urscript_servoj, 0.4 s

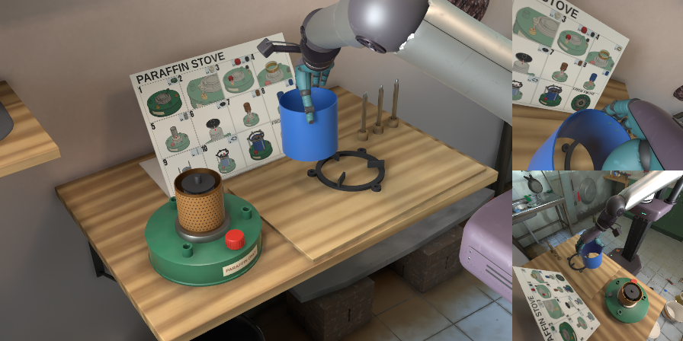R joints -53 59 -61 90 49 28 10, 650 86 248, 1 -1 -100, 89 -45 1, 96, tips 16 -22 117, 21 111 121, 4 109 124, -13 105 122, -28 104 102. Torso joints 806. Base. Camera -318 747 868, 73 -40 -56, -51 -86 -4
servoj([-0.9237, 1.0342, -1.0681, 1.5729, 0.8526, 0.4908, 0.1800])
rq_move(0)
set_thumb([0.016, -0.022, 0.117])
set_index([0.021, 0.111, 0.121])
set_middle([0.004, 0.109, 0.124])
set_ring([-0.013, 0.105, 0.122])
set_little([-0.028, 0.104, 0.102])
set_torso([0.806])
set_base([0.000, 0.000, 0.0000])

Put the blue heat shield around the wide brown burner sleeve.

servoj([-1.0977, 1.0200, -1.1086, 1.4807, 0.7894, 0.5917, 0.2423])
set_thumb([0.013, -0.020, 0.117])
set_index([0.020, 0.102, 0.124])
set_middle([0.005, 0.102, 0.125])
set_ring([-0.011, 0.099, 0.123])
set_base([0.000, 0.000, 0.0003])
